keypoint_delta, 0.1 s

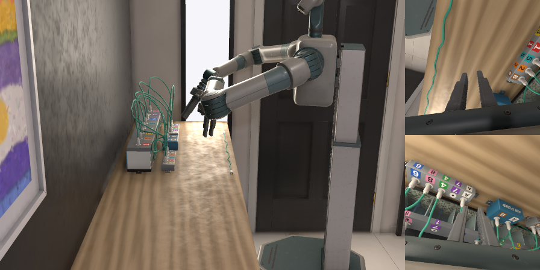R -93 703 2688, -55 81 -21, 36 1 -93, 22. L 30 700 2338, -13 97 21, -86 0 -51, 22. Base. Camera 827, 0 29 96, 100 -1 0

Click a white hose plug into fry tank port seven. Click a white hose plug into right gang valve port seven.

R504474500534523493546522499 L515507485521507465526507457 B500500500
